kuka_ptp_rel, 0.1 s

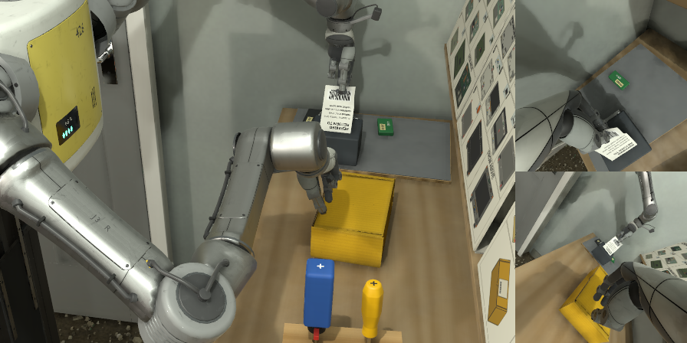R joints 51 24 -62 114 48 -60 -6, 532 147 152, 24 10 -97, -3 99 10, 14, tips 16 36 135, 26 65 135, 6 65 135, -11 44 71. L joints 52 94 -71 96 95 -68 102, 530 614 167, -3 -58 -81, -4 -81 59, 0, tips 18 -44 134, 25 -54 136, 7 -55 134, -11 -45 61. Torso joints 828. Base. Camera 612 -914 880, -16 83 -53, 98 18 -1

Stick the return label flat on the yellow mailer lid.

R: GRIP(14.0)
L: PTP_REL {A1 0.99, A2 0.70, A3 0.82, A4 1.35, A5 0.18, A6 -1.51, A7 0.21}
L: GRIP(0.5)
L: SET_ring({ring_x 0.3, ring_y -1.8, ring_z -0.7})
